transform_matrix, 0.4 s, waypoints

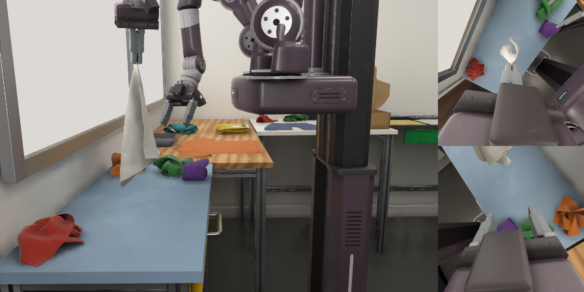R 327 -163 991, 25 57 -78, 90 -44 -3, 72. L 388 69 1177, 12 -26 -96, -93 -38 -1, 2. Base. Camera 183 993 1136, 0 -98 -19, -100 0 -1
right matrix: 0.357 0.899 0.252 0.327 0.698 -0.436 0.567 -0.163 0.620 -0.027 -0.784 0.991; gripper: 0.072
left matrix: 0.360 -0.925 0.118 0.388 -0.889 -0.379 -0.255 0.069 0.281 -0.013 -0.960 1.177; gripper: 0.002
base: 0.000 0.000 0.000

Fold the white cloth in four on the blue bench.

right matrix: 0.258 0.944 0.204 0.333 0.682 -0.327 0.654 -0.148 0.685 -0.030 -0.728 0.989; gripper: 0.060
left matrix: 0.179 -0.982 0.060 0.387 -0.954 -0.188 -0.232 0.073 0.239 -0.016 -0.971 1.170; gripper: 0.003
